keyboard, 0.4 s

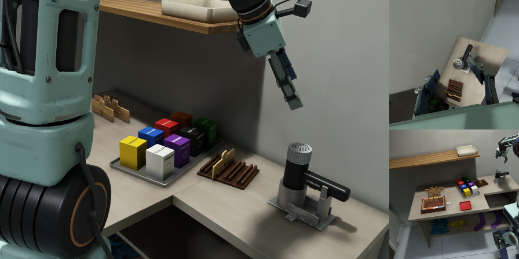R 217 228 758, 53 81 23, -6 31 -95, 90. Base. Camera 556, 2 41 91, 100 -5 0

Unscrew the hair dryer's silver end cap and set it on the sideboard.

> d19 f41 w18 k5 e3 j15
